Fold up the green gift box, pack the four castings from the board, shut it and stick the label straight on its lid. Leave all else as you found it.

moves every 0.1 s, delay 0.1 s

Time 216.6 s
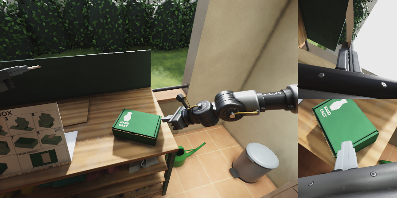C539 R518618358437564544557499582000e615544311 L374559378525519595486404523000e341552252 E503539

L558504492498510499500
L558504492498511499500
L557505492498511500500
L557507492499510500500
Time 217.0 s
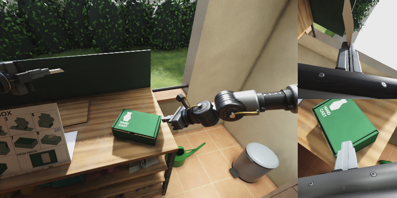C539 R517618358437564544557499582000e615544311 L398561375538520590489404526000e342552257 E503539

L558509492499510500500
L558512493499511500500e508497526
L556516495498511499500e510496529
L553520496498511499500
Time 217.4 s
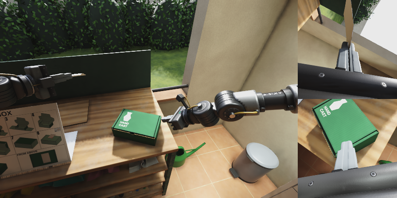C539 R517618358437564544557499582000e615544311 L422565372551522583493405529000e344552267 E503539

L551525496499510500500
L551528497499510500500
L549529497499510500500
L549530497498511499500
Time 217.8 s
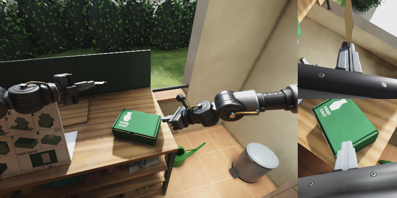C539 R517618358437564544557499582000e615544311 L443574370562524574497405532000e350553280 E503539

L549531498498511499500e522513535
L548531498499510500500e522514533
L547533497499510500500e525518532
R499501502500501500500 L543536497499510499500e526521529
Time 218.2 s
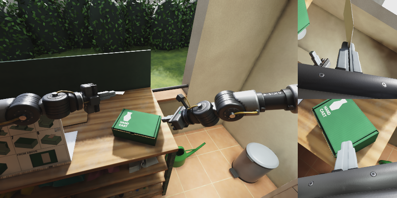C539 R517618358437564544557499582000e615544311 L464587369573525563502406534000e359559294 E503539

R490508511500507500500 L539541497498510499500
R479516522500513500500 L533545497499510500500
R473522529500517500500 L527549497499510500500
R474520528500517500500 L521549498499509500500
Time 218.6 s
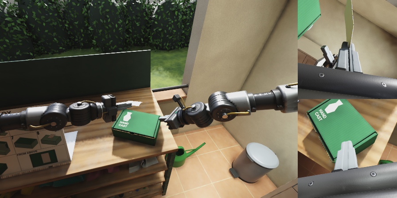C539 R513621363442564550565500576000e608546315 L480604368582525552507407535000e369568305 E503539

R484512517500511500500 L513538498499506500500
L506526498e509512504
L501512498
hold
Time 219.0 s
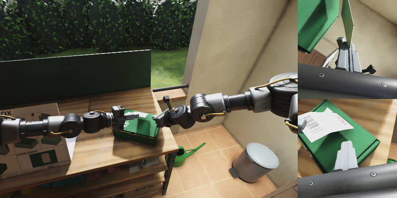C539 R507627370450565558576500565000e597551320 L487620367586526544510407536000e376578308 E503539

L500500500
hold
hold
hold
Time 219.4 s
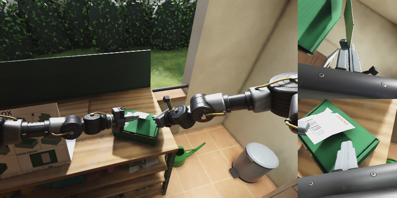C539 R507627370450564558576500565000e597551320 L487621367586526544510407536000e376578309 E503539

hold
L500499499
hold
hold
